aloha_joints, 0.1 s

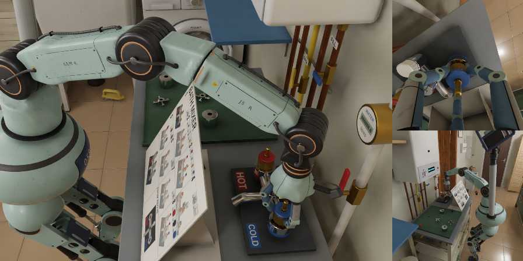R joints 26 57 50 4 67 120, 587 -298 108, 0 1 -100, -85 -53 0, 39, tips 0 -26 146, 24 14 146, -26 14 146. Torso joints 269. Base. Camera 349 -807 827, 4 75 -66, 100 -6 0
[0.459, 0.991, 0.864, 0.075, 1.167, 2.101, 0.28, 0.000, -0.026, 0.146, 0.024, 0.014, 0.146, -0.026, 0.014, 0.146, 0.269, 0.000, 0.000, 0.000]

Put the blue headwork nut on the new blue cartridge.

[0.461, 0.997, 0.856, 0.073, 1.172, 2.624, 0.17, 0.000, -0.018, 0.144, 0.013, 0.010, 0.142, -0.014, 0.006, 0.142, 0.269, 0.000, 0.000, 0.000]
